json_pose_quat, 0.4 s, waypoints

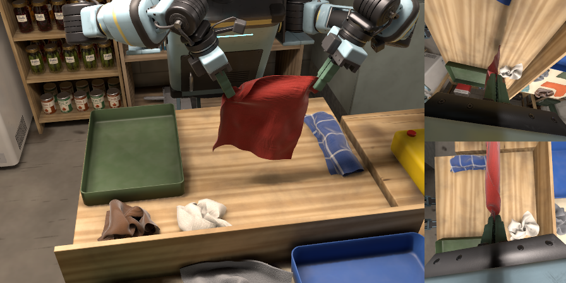R 541 -51 292, 0 41 -91, 98 16 8, 3. L 545 159 292, 0 -47 -88, 100 0 -1, 2. Base. Camera 1396 -199 832, -78 10 -62, 14 99 -1
{"right": {"position": [0.541, -0.051, 0.292], "rotation": [0.134, -0.625, -0.751, -0.163], "gripper": 0.003}, "left": {"position": [0.545, 0.159, 0.292], "rotation": [0.170, 0.684, 0.688, -0.173], "gripper": 0.002}, "base": [0.000, 0.000, 0.000]}

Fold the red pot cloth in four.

{"right": {"position": [0.575, -0.042, 0.273], "rotation": [0.128, -0.622, -0.752, -0.175]}, "left": {"position": [0.579, 0.169, 0.274], "rotation": [0.172, 0.690, 0.685, -0.157], "gripper": 0.000}}
